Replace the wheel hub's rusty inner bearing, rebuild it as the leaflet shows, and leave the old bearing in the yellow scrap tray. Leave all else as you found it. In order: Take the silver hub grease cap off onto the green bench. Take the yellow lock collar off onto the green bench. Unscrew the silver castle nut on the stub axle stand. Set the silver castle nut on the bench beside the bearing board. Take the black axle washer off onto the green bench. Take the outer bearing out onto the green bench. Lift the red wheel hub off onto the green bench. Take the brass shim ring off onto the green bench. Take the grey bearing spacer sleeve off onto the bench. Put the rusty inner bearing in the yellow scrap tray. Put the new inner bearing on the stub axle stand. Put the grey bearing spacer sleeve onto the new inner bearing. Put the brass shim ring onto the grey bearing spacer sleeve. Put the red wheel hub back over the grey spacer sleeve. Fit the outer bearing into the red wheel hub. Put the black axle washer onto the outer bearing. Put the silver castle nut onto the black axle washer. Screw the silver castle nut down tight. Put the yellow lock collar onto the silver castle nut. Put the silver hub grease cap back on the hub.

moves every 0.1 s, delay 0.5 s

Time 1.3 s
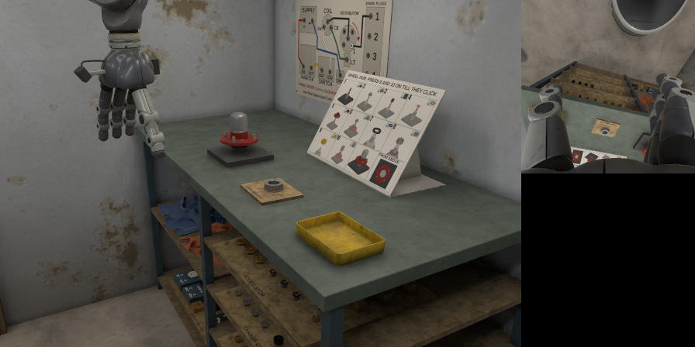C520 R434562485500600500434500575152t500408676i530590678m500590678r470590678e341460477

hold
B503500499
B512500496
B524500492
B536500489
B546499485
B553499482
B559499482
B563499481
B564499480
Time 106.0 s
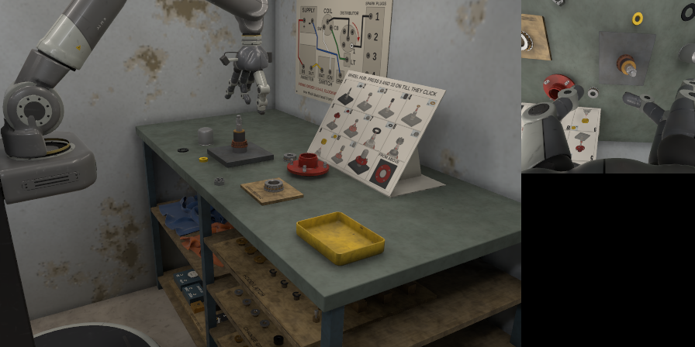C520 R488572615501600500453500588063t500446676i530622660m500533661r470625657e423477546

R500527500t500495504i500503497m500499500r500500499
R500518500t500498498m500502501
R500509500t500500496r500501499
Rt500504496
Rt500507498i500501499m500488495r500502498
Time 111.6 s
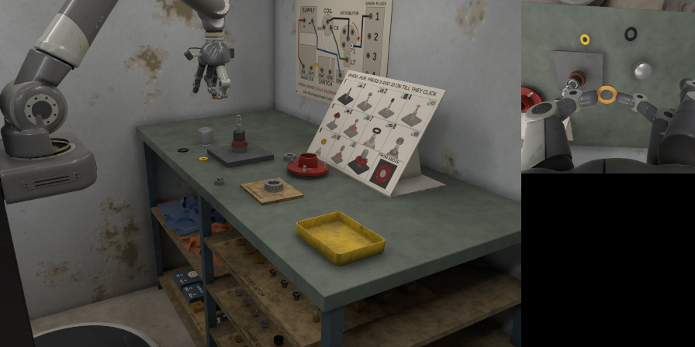C520 R458572642500600499453500588027t500472659i530619661m500522660r470619661e413476558

R469530532
R470534529
R472536526
R476540522
R482543518
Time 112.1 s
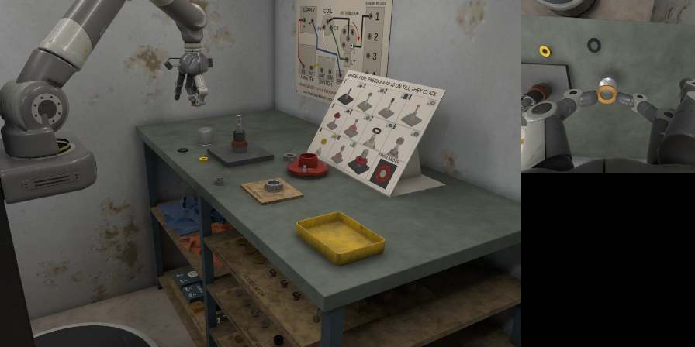C520 R437583661500600499453501588027t500472659i530619661m500522660r470619661e409483572

R490538511
R495529505
R499518501
R500511500
R501505499
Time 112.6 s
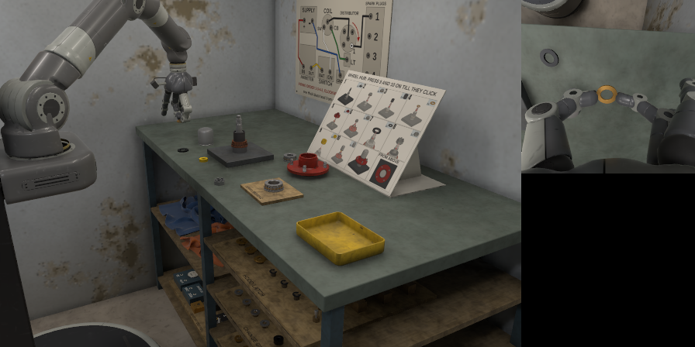C520 R422602676500600499453501588027t500472659i530619661m500522660r470619661e406496587

R501502499501500500500
R500500500
hold
hold
R500501499
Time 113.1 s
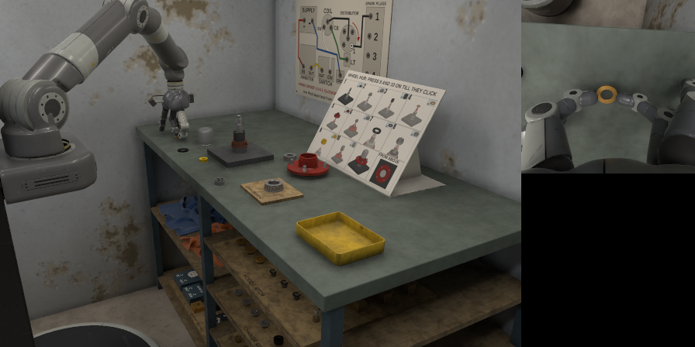C520 R418617680500600499453500588027t500472659i530619661m500522660r470619661e406504592

hold
R500501500
hold
hold
Rt500505498i500502499m500492497r500502499
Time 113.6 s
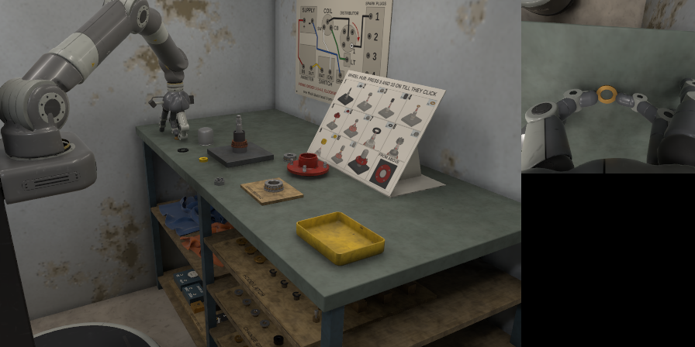C520 R418617680500600500453500588027t500472659i530619661m500522660r470619661e406504592

Rt500499500i500501500m500499500r500499500
Rt500498500i500499501m500501500r500499500
Rt500497500i500498501m500503500
Rt500496500m500505500
Rt500495500i500501499m500507500r500502499
Rt500497500i500504497r500504498
Ri500504497m500504500r500504497
Ri500503498r500503498
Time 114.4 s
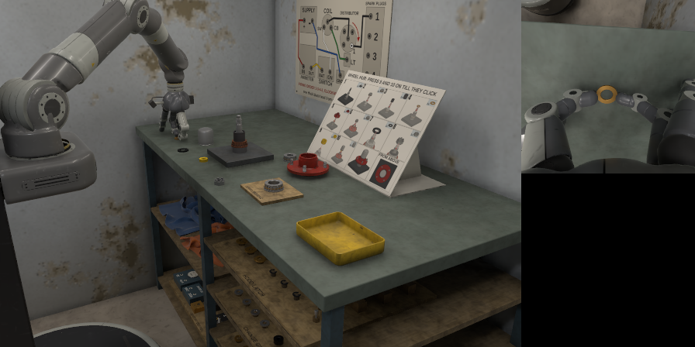C520 R418617680500600500453500588028t500471658i530620661m500523660r470618661e406504592

Rt500501500i500502499m500502500
R500498500t500502500
R500493500
R500487500i500501499m500499500
R500482500i500502498
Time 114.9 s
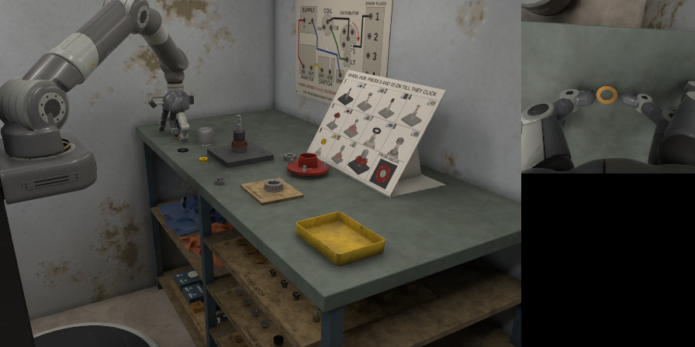C520 R419617680500600500453500588040t500466658i530624658m500530660r470623658e406504592

R501484500r500501500
R500492499
hold
Ri500503497
hold
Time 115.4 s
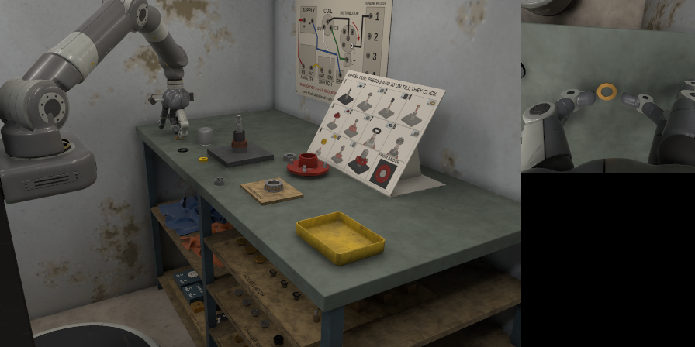C520 R418613680500600500453500588039t500468658i530623659m500530660r470624657e406503591

Rt500498503m500502503
Rt500486512m500515512
Rt500466520m500537519
Rt500448515m500546515
Rt500455506m500539506
Rt500472499m500525499
Rt500487497
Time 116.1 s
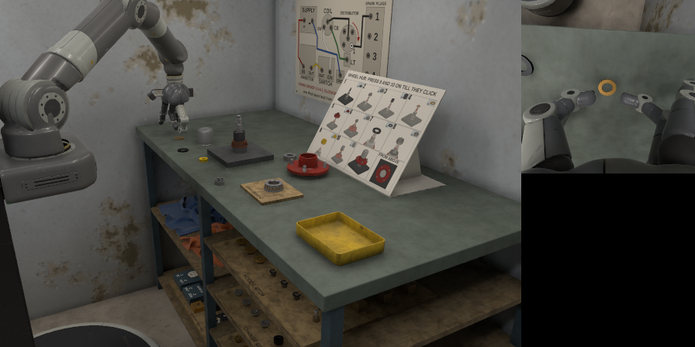C520 R418610679500600500453500588039t500468659i530622659m500530661r470624658e405501590

Rm500505499
hold
R501494499t500507500i500502498m500492500
R503484498t500511500m500488500
R508473492t500511499m500489499
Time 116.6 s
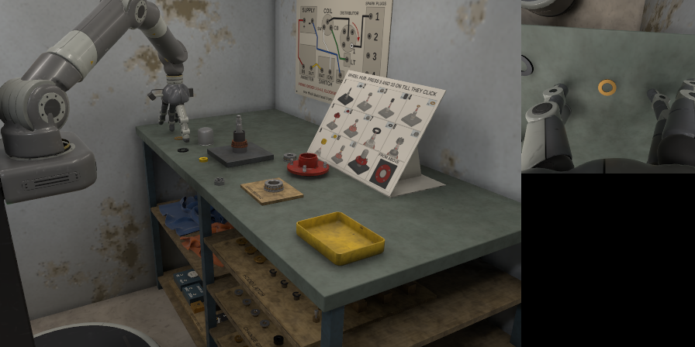C520 R418610679500600500453500588149t500413677i530622659m500585679r470624658e405501590

R516466484t500509499m500490499
R523463478t500507500m500489500
R527466474t500506500m500488500
R529470471t500506500m500488500
R531473469t500507500m500488500
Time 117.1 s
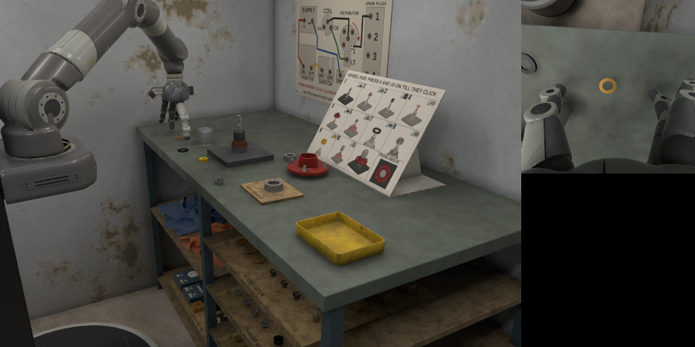C520 R419606679500600500453500588140t500417677i530622660m500580679r470624658e405497588

R533475468t500508500m500488500
R534478468t500508499m500488500
R534480467t500509499m500488500
R534482466t500509500m500488500
R535484466t500509500m500488500
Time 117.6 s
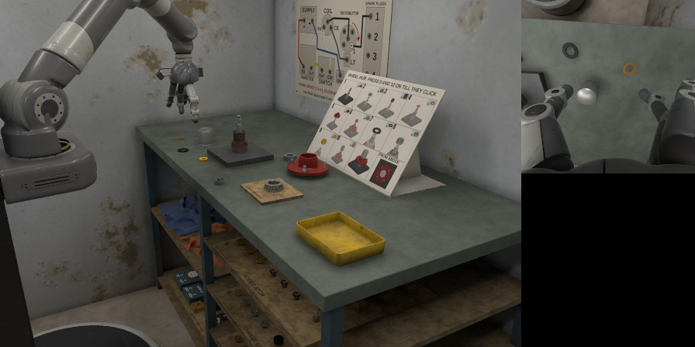C520 R433588665500600501453499588112t500427676i530621660m500563678r470624658e409484573

R536485466t500510500m500490500
R535488465t500510500m500495500
R536490464t500510500m500496500
R537495465t500512500
R536502465t500512500
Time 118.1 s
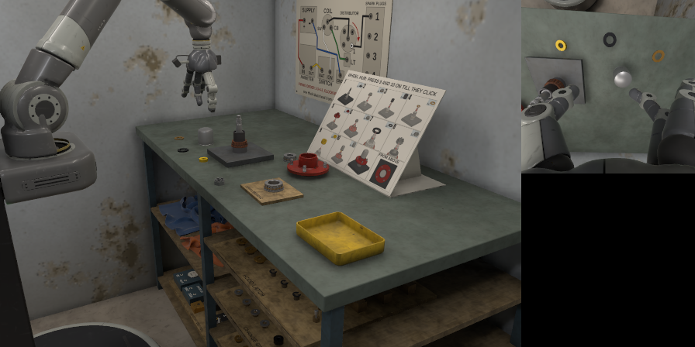C520 R452576647500600501453499588082t500439676i530621660m500545678r470624658e412477560

R529516471t500501500m500497500
R517534484t500504499i500501499m500490498r500499501
R506545495t500501500i500503497m500499500r500501499
R501544500t500508499i500502498m500494498r500499500e514512505
R499535499t500504500i500505496m500505501r500501498
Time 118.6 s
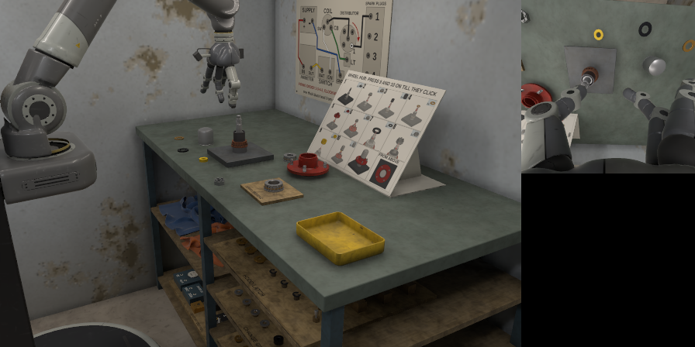C520 R470571630500600501453499588062t500452676i530621660m500537678r470624658e415474552

R499525499t500503500m500505501r500503497
R499514500r500503497
R500506500r500503497
Rr500503497
Rr500503497
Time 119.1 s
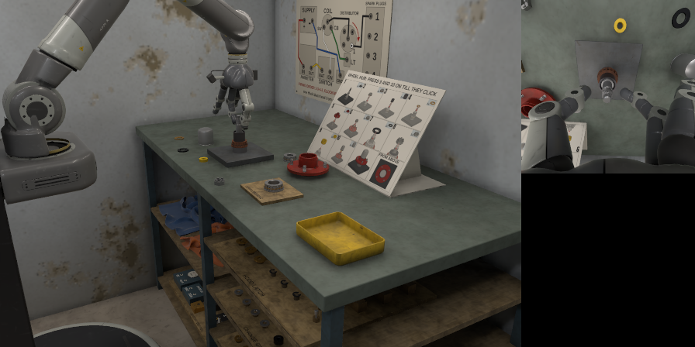C520 R478589622500600500453500588049t500459676i530620661m500531677r470622659e423479551

Rr500503497
Rt500504500m500495500r500506494
hold
Rt500504500m500495500
Rt500504500m500495500
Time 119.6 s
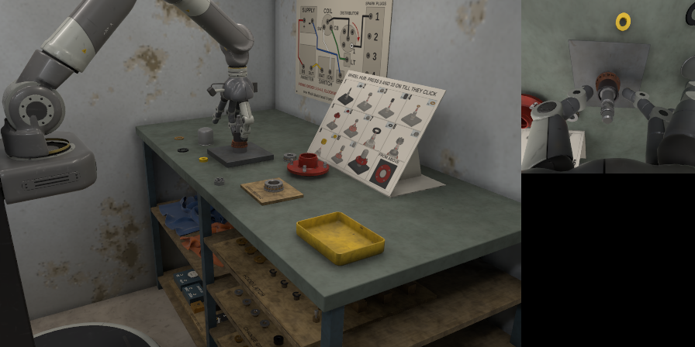C520 R478596622500600500453500588051t500462676i530625657m500536678r470617663e425481552

Rt500504500m500495500
Rt500504500m500495500
Rt500504500m500495500
Rt500499500m500499499
R500500500t500505499i500497502m500491497r500505496
Rt500511497i500493506m500482494r500501499
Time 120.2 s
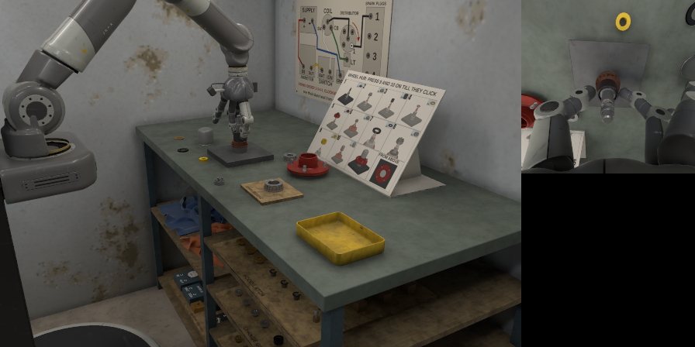C520 R478596622500600500453500588038t500467676i530625657m500529678r470619662e425481552

Rt500516495i500493506m500476491r500496503
Ri500492506m500478492r500492506
Ri500492506m500477492r500494505
Ri500492506r500497502
R500494500i500492505r500499501
R500484500i500492505
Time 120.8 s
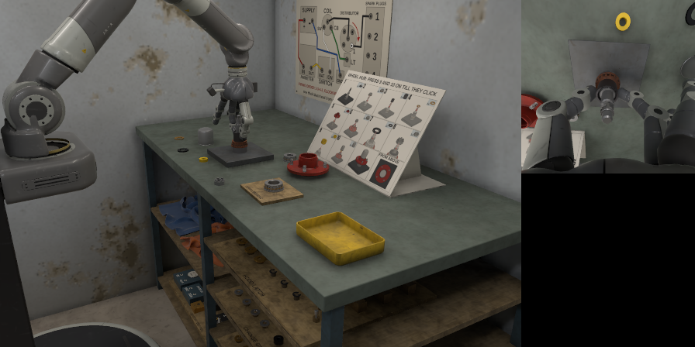C520 R478596622500600500453500588032t500469675i530620661m500525678r470617664e425481552

R500471500i500492505r500497502
R500460500i500492505r500498501
R498455497500499500500i500492504
R495457492499497500500i500495502r500499501
R491471483499494500500i500497501r500497502
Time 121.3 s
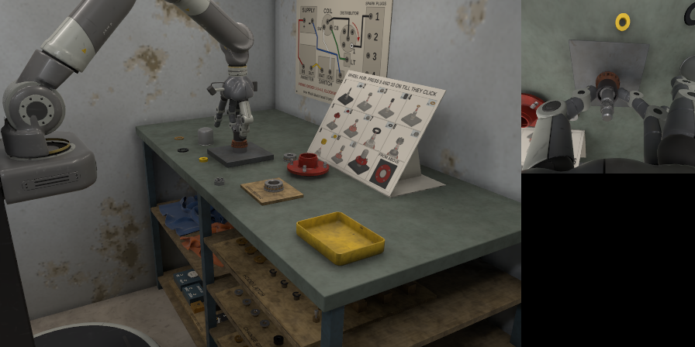C520 R478593622500600500453500588032t500470675i530607670m500525678r470609669e424480552

R484494471500490501500i500497501
R479514462500489501500r500499500
R479522461500488500500
R480526464500488500500r500499500
R481529466499488500500r500496502
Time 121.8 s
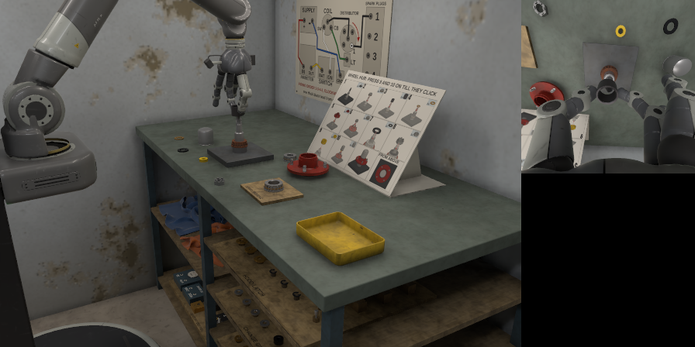C520 R476572618501600500448500586032t500470675i530597675m500525678r470606671e416472546

R482532468499488501500
R483535470500488501500r500495502
R486537474500489500500
R489538479500489500500r500496502
R492535486500491500500t500515496r500496502
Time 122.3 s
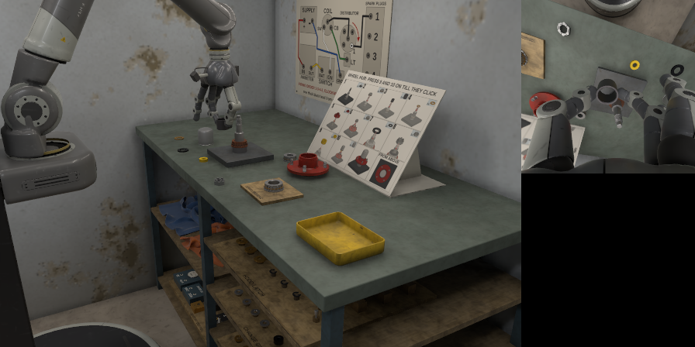C520 R465585598501600500430500572032t500470675i530595676m500525678r470603673e408465535

R496527493500494500500
R499518498500496500500
R499512499
R500507500
R500502500
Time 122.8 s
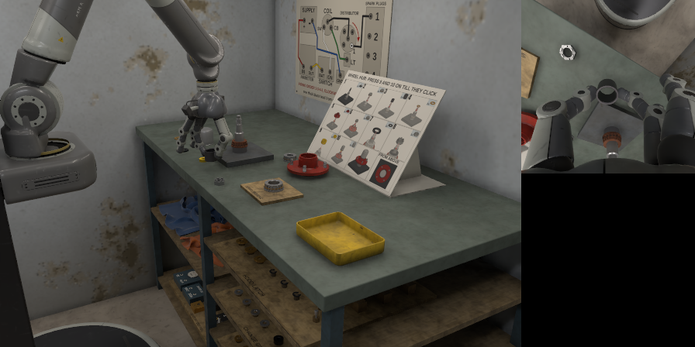C520 R459603585500600500418500557032t500470675i530595676m500525678r470597675e410465532

hold
hold
Rt500508498m500488497
Rt500499500m500499500
Rt500498500m500501500
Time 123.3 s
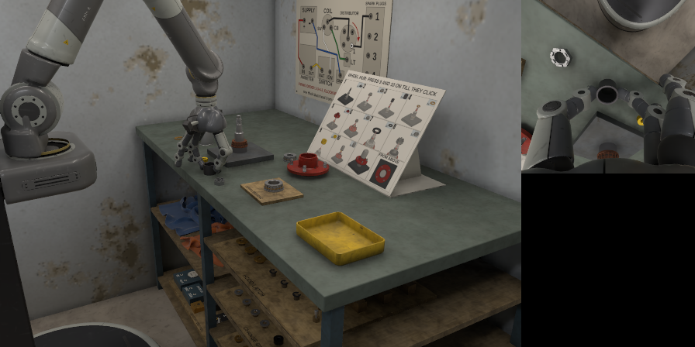C520 R458611584500600500415500553032t500470675i530595676m500525678r470595676e415468534

Rt500497500m500502500
Rt500497500m500503500
Rt500492500i500508496m500510500r500509496
Rt500486500i500516491m500516500r500517491
Rt500489500i500517490m500513500r500521487
Ri500516490r500518487
Ri500512491
Ri500510492r500508493
Ri500507494r500505496
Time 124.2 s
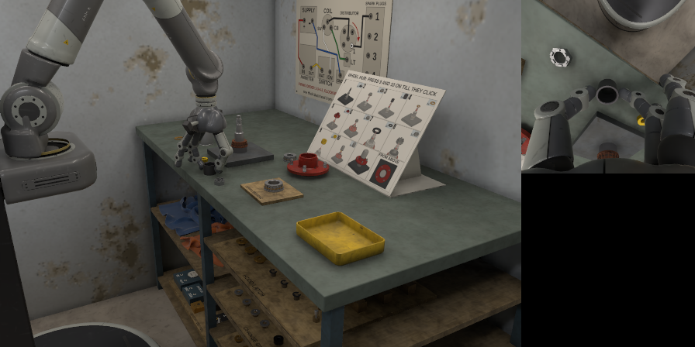C520 R458611584500600500415500553042t500465676i530597675m500531678r470597676e415468534

R500494500i500505496
R500483500
R502470503500503500500
R506460510500508500500
R510458519499512500500
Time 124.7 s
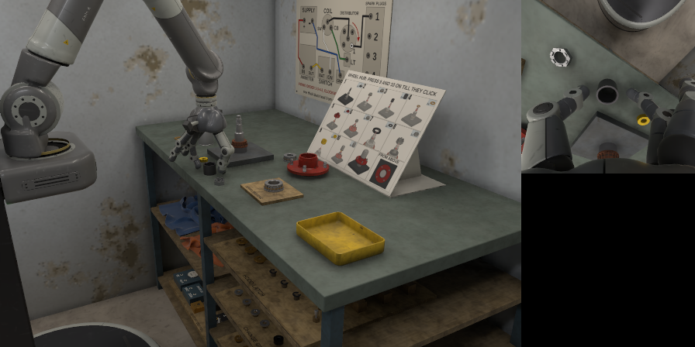C520 R458611584500600500415500553065t500455676i530621660m500543678r470622659e415468534

R515461528499513500500
R519465534500514501500
R521469537500515501500r500500499
R522473540500515500500
R522477542500514500500r500501499
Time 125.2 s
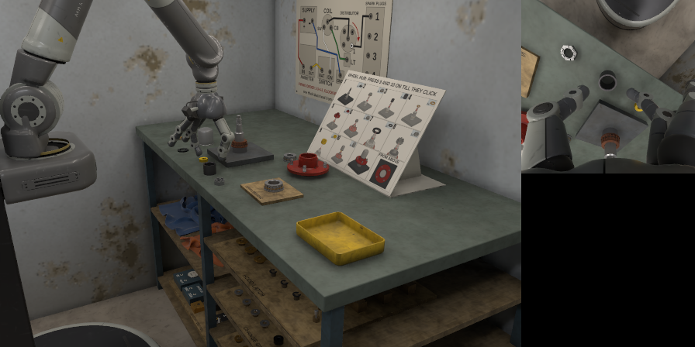C520 R459599586500600501418500557065t500454676i530625657m500543678r470624657e409464532

R522485542500514500500
R522496540500513500500
R517515529500510499500
R508537513
R501548502
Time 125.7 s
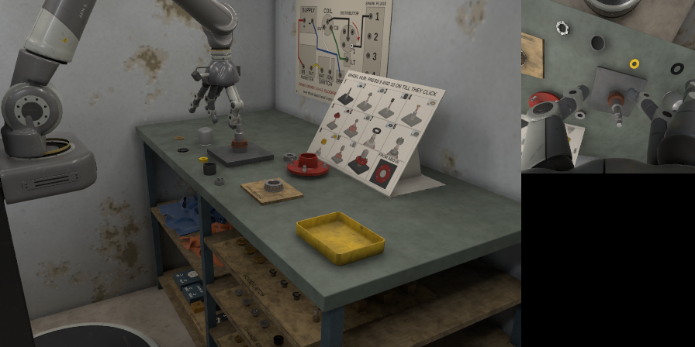C520 R470578607500600500438500579065t500454676i530625657m500543678r470624657e413469540

R500548499
R500539499
R499528499
R499515499
R499506499
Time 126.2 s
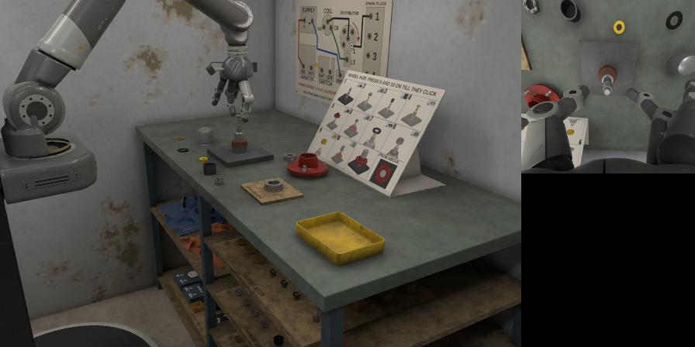C520 R478583622500600500453500588065t500454676i530625657m500543678r470625657e421477551

R500501500
hold
R500500500
Rt500505500m500495500
hold
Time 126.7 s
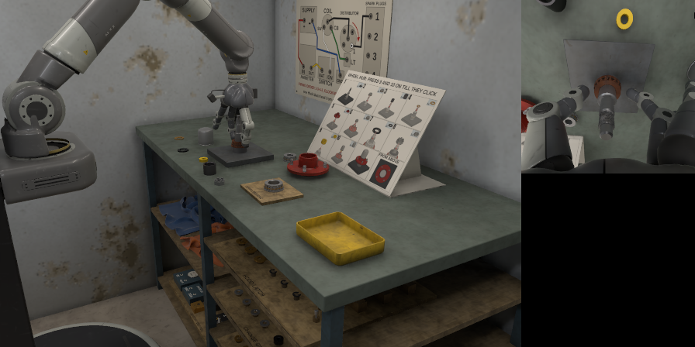C520 R478601622500600500453500588065t500454676i530625657m500543678r470625657e426483554

Rt500505500m500495500
Rt500505500m500495500
Rt500505500m500495500
Rt500505500m500495500
Rt500505500m500494500
Rt500505500m500494500
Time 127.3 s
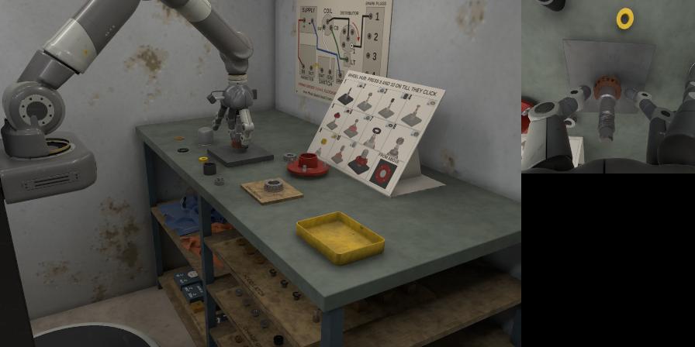C520 R478602622500600500453500588058t500458676i530625657m500539678r470625657e426483554

Rt500501500m500498499
Rt500507498i500497503m500488496r500496503
Rt500515496i500493506m500477492r500493506
Rt500520494i500493506m500470490r500493506
Ri500492506r500492506
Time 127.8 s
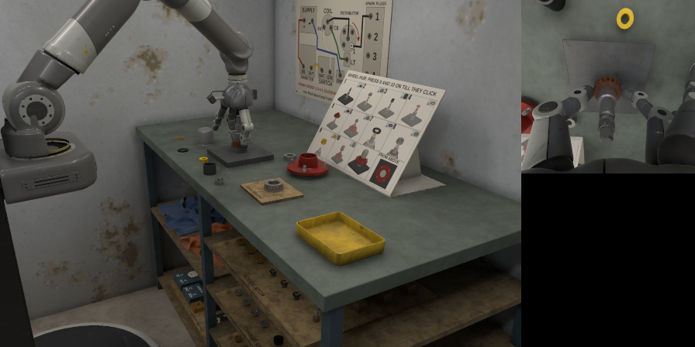C520 R478602622500600500453500588046t500464676i530625657m500533679r470625657e426483554

Rt500520494i500492506m500471490r500492506
R500493500i500492506r500492506
R500482500i500492505r500492505
R500467500i500492505r500492505
R500455500i500492505r500492505
R501449498i500492505r500492505
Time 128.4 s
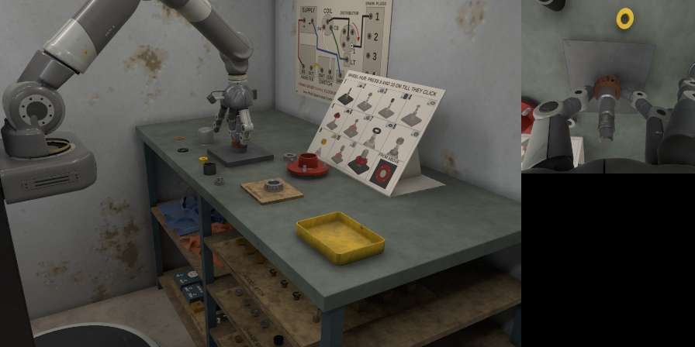C520 R478602622500600500453500588043t500465675i530616664m500531677r470615664e426483554

R503449494i500493504r500493504
R507461481
R514479465
R520493453
R521499450
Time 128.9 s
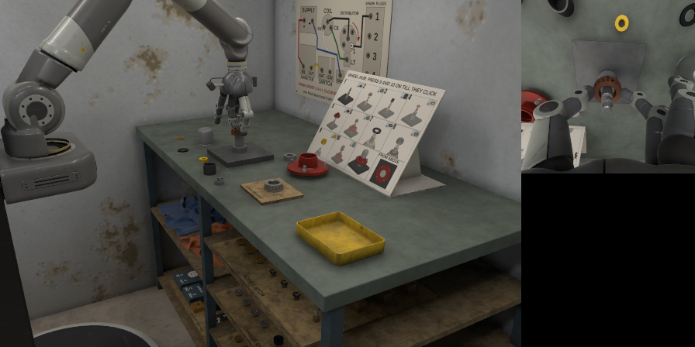C520 R478586622501600501453500588043t500465675i530604672m500531677r470604672e421477550

R520501450
R520502450i500498500r500499500
R520503450
R520504450i500498501r500499500
R520504451i500498501r500498501
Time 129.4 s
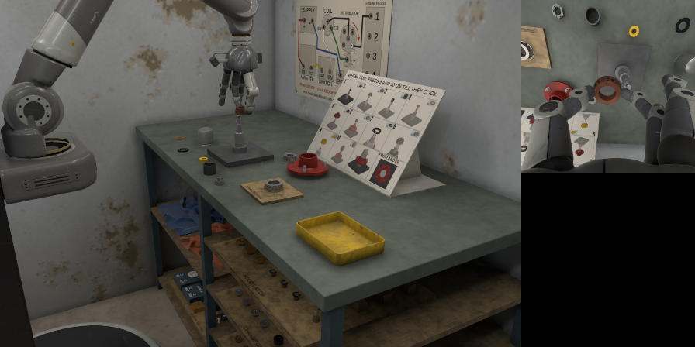C520 R484572608501600501453500588043t500465675i530598675m500531677r470598675e417471542

R521504451
R520505451
R520506450
R520506450
R520507451
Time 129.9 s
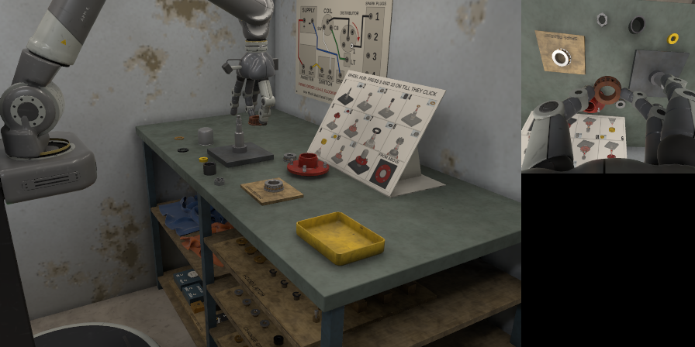C520 R496574578500600500453500588043t500465675i530596676m500531677r470597676e418469529

R520507451
R520507451
R520508451
R520508452
R520508451
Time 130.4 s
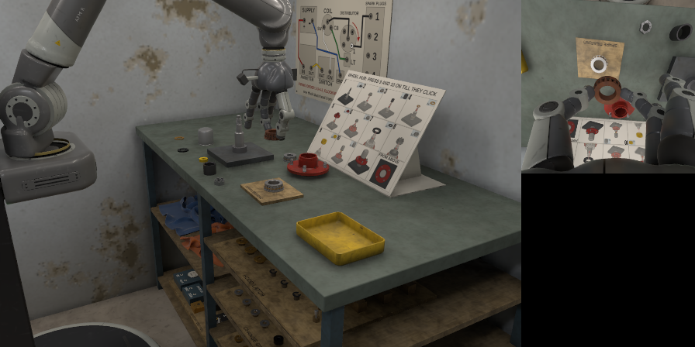C520 R507577553500600500453500588043t500465675i530595676m500531677r470595676e421470522

R520509451499500500500
R520510451
R519510452
R519511451
R520512451
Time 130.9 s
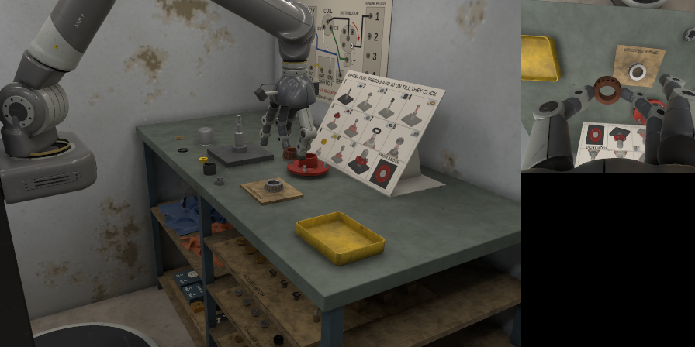C520 R518582526500600500453500588043t500465675i530595676m500531677r470595676e428474513

R520513453
R519515454
R515516461
R511516471
R506512484
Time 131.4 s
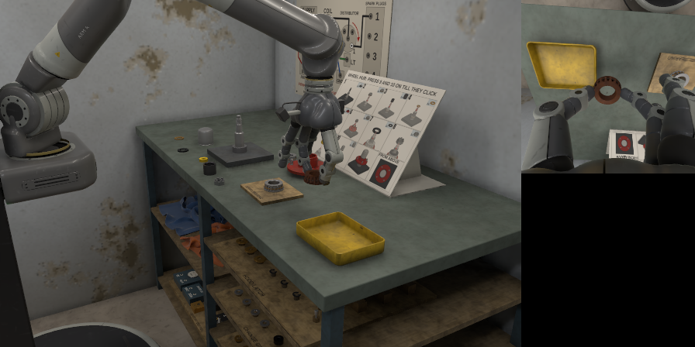C520 R529587499500600500453500588043t500465675i530595676m500531677r470595676e437483503

R503505494
hold
hold
hold
Ri500512494r500512494
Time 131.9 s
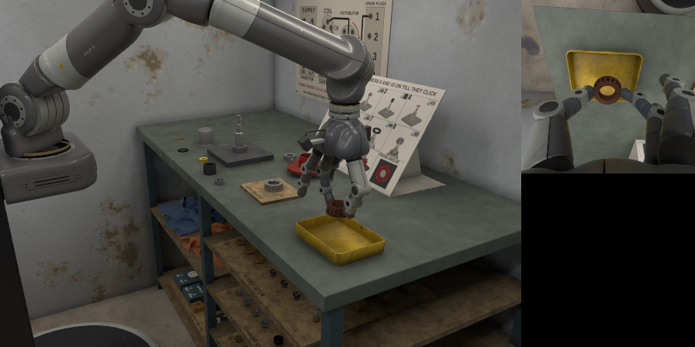C520 R538596477499600500453500588043t500465675i530595676m500531677r470595676e446496493

hold
Ri500511494r500511494
Ri500511493r500511493
Ri500511493r500511493
Ri500511492r500509493
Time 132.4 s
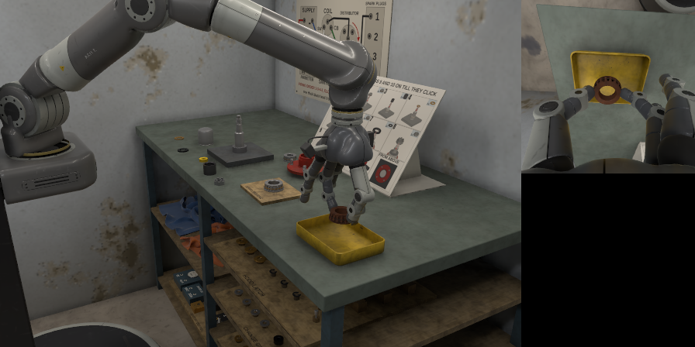C520 R539597475500600500453500588043t500465675i530595676m500531677r470595676e447498493

Ri500510492r500505496
Ri500509492r500504497
hold
hold
R498511501
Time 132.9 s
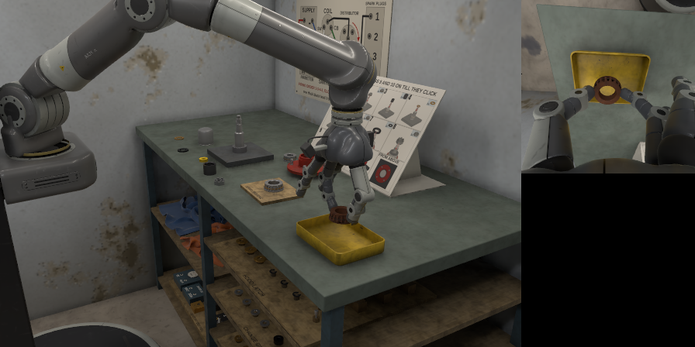C520 R539597475500600500453500588043t500465675i530614665m500531677r470616665e447498493

R497523502
R498528502
R499525501
R499519500
R500511500
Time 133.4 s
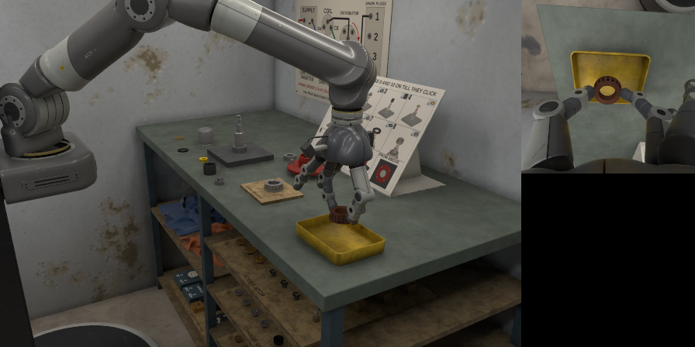C520 R539598475500600499453501588043t500465675i530624657m500531677r470619662e447498492

R500505500
hold
hold
Rt500510498m500485496r500502498
Rt500499500m500499500r500501500
